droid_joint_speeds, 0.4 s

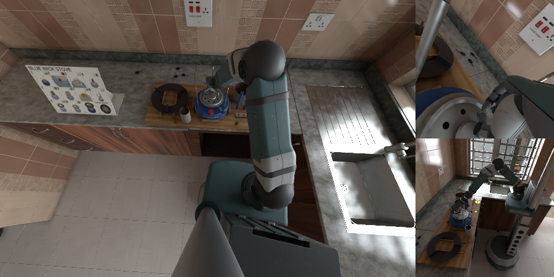R joints -27 45 100 -5 0, 611 299 134, 5 3 -100, 89 45 6, 0, tips 18 35 107, 19 55 108, 6 44 68. Torso joints 784. Base. Head 12 67. Camera -3 185 831, 38 8 -92, 20 -98 0

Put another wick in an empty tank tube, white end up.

[0.00, 0.00, 0.00, 0.00, 0.00, 0.89, 0.000, -0.017, 0.002, -0.003, 0.025, 0.001, 0.000, -0.001, 0.006, 0.000, 0.000, 0.000, 0.000, 0.00, 0.00]
